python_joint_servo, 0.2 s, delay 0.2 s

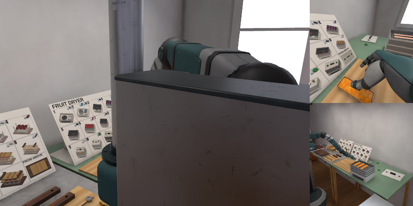R joints -55 75 67 -14 53, 466 648 109, -17 61 -78, 96 27 0, 34, tips 15 13 125, 15 81 125, 6 43 74. Torso joints 832. Base. Camera -322 -77 548, 78 58 -26, 60 -80 2
arm.servo_j([-0.964, 1.309, 1.167, -0.237, 0.928])
arm.gripper.move(0.034)
arm.move_thumb(0.015, 0.013, 0.125)
arm.move_index(0.015, 0.081, 0.125)
arm.move_middle(0.006, 0.043, 0.074)
torso.move(0.832)
base.move(0.000, 0.000, 0.000)

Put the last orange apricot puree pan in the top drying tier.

arm.servo_j([-0.983, 1.396, 1.128, -0.317, 0.990])
arm.move_index(0.015, 0.081, 0.126)
arm.move_middle(0.006, 0.043, 0.073)
